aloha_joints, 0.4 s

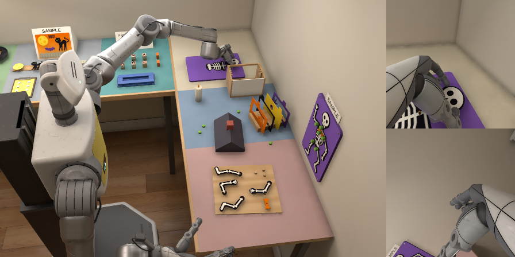R joints -9 26 54 144 -121 60 -93, 434 -403 295, 84 54 3, 54 -84 0, 104, tips 9 -10 133, 25 112 135, 7 113 135, -11 113 131. L joints 73 70 -99 53 -121 32 -54, 783 648 34, 63 -9 -77, -15 -99 -1, 31, tips 14 -17 125, 17 -81 124, 7 -48 70, -11 -46 61. Torso joints 633. Base. Camera 303 -826 1233, 12 65 -75, 98 -18 0
[1.282, 1.225, -1.731, 0.928, -2.107, 0.561, -0.940, 0.30, 0.014, -0.017, 0.125, 0.017, -0.081, 0.124, 0.007, -0.048, 0.070, -0.011, -0.046, 0.061, -0.156, 0.457, 0.945, 2.514, -2.119, 1.045, -1.617, 1.00, 0.009, -0.010, 0.133, 0.025, 0.112, 0.135, 0.007, 0.113, 0.135, -0.011, 0.113, 0.131, 0.633, 0.000, 0.000, 0.000]

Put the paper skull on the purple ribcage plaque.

[1.279, 1.219, -1.727, 0.911, -2.064, 0.564, -0.979, 0.16, 0.014, -0.022, 0.124, 0.017, -0.075, 0.122, 0.007, -0.048, 0.070, -0.011, -0.046, 0.061, -0.156, 0.457, 0.945, 2.514, -2.120, 1.045, -1.617, 1.00, 0.009, -0.010, 0.133, 0.025, 0.112, 0.135, 0.007, 0.113, 0.135, -0.011, 0.113, 0.131, 0.633, 0.000, 0.000, 0.000]
